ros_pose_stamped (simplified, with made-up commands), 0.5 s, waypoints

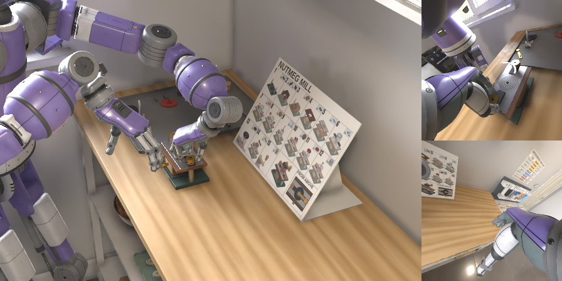R 457 -155 315, 0 0 -100, 100 0 0, 96, tips 15 -12 123, 21 106 124, 4 106 125, -13 107 122. L 442 189 91, -3 16 -99, 99 14 0, 23, tips 16 -27 124, 24 -65 125, 6 -66 125, -10 -41 58. Base. Camera 1050 -1220 1120, -31 79 -54, 93 36 0
right_pose: {position: {x: 0.4572, y: -0.1547, z: 0.3155}, orientation: {x: 0.707, y: 0.708, z: -0.001, w: 0.001}}
right_gripper: {position: 0.0960}
right_thumb: {thumb_x: 0.0149, thumb_y: -0.0120, thumb_z: 0.1231}
right_index: {index_x: 0.0211, index_y: 0.1057, index_z: 0.1242}
right_middle: {middle_x: 0.0040, middle_y: 0.1063, middle_z: 0.1253}
right_ring: {ring_x: -0.0125, ring_y: 0.1067, ring_z: 0.1216}
left_pose: {position: {x: 0.4425, y: 0.1893, z: 0.0910}, orientation: {x: -0.652, y: -0.754, z: -0.051, w: 0.060}}
left_gripper: {position: 0.0232}
left_thumb: {thumb_x: 0.0165, thumb_y: -0.0270, thumb_z: 0.1242}
left_index: {index_x: 0.0236, index_y: -0.0646, index_z: 0.1251}
left_middle: {middle_x: 0.0058, middle_y: -0.0658, middle_z: 0.1252}
left_ring: {ring_x: -0.0101, ring_y: -0.0411, ring_z: 0.0585}
base: {forward: 0.0000, left: 0.0000, turn_left: 0.000}

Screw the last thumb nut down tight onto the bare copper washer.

right_pose: {position: {x: 0.4573, y: -0.1545, z: 0.3153}, orientation: {x: 0.707, y: 0.707, z: 0.000, w: 0.002}}
left_pose: {position: {x: 0.4435, y: 0.1906, z: 0.0907}, orientation: {x: -0.166, y: -0.983, z: -0.014, w: 0.079}}
left_gripper: {position: 0.0231}
left_thumb: {thumb_x: 0.0150, thumb_y: -0.0289, thumb_z: 0.1243}
left_index: {index_x: 0.0236, index_y: -0.0653, index_z: 0.1251}
left_middle: {middle_x: 0.0058, middle_y: -0.0652, middle_z: 0.1253}
left_ring: {ring_x: -0.0101, ring_y: -0.0401, ring_z: 0.0666}
base: {forward: 0.0000, left: -0.0001, turn_left: 0.000}
